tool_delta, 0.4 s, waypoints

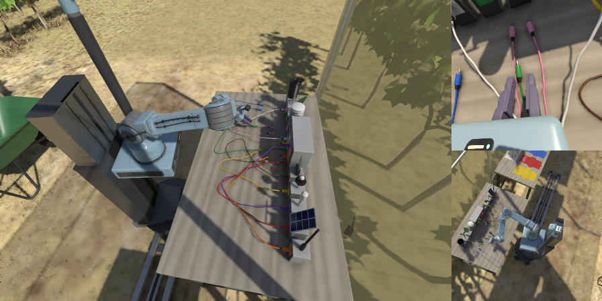R 85 767 812, 76 63 -17, -22 0 -98, 19. Camera 812, -5 77 63, 100 6 0

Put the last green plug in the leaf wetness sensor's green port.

R488491497500500500500
